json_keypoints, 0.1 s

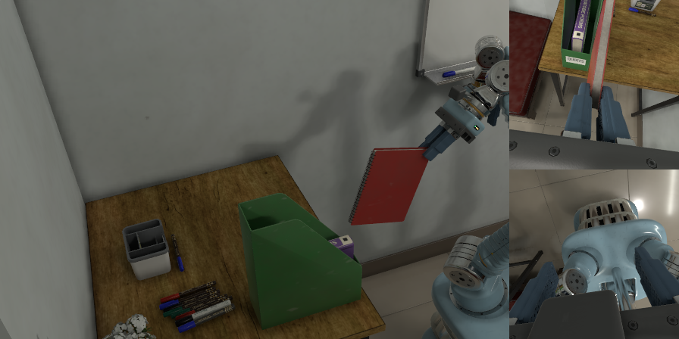R 307 58 175, 0 0 -100, 0 -100 0, 94. L 75 376 317, 2 74 -67, 100 0 3, 13. Camera -791 996 1037, 78 -20 -59, -30 -95 -8
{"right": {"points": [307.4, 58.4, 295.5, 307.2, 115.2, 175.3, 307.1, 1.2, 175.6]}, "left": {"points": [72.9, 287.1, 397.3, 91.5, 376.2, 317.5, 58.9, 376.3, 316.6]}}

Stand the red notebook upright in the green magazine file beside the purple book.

{"right": {"points": [307.5, 58.5, 295.6, 307.3, 115.4, 175.5, 307.2, 1.4, 175.6]}, "left": {"points": [60.1, 285.6, 401.6, 70.4, 375.1, 321.7, 50.4, 375.1, 321.7]}}
